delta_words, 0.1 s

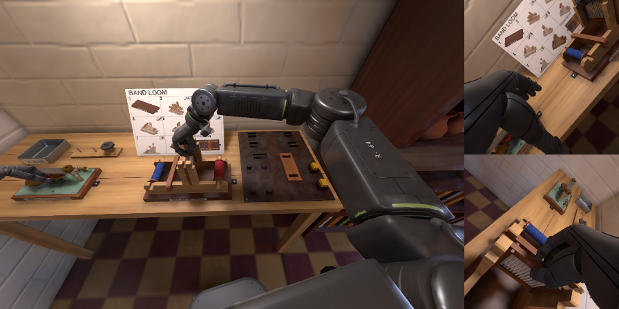R -146 372 365, 7 100 -2, -100 7 -3, 4, tips 13 33 104, 19 49 103, 4 49 101, -8 34 56, -17 33 50. L -453 305 163, 0 100 0, -18 0 -98, 81, tips 13 10 103, 18 -89 104, 3 -90 105, -11 -90 102, -24 -88 86. Base. Head -14 46. Camera 541, 0 72 70, 100 0 0

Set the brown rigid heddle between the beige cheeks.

R right 1 down 14 tipaway 0 close 4t501510497i499496498m499496498r501500500l500500500 L right 0 B500500500
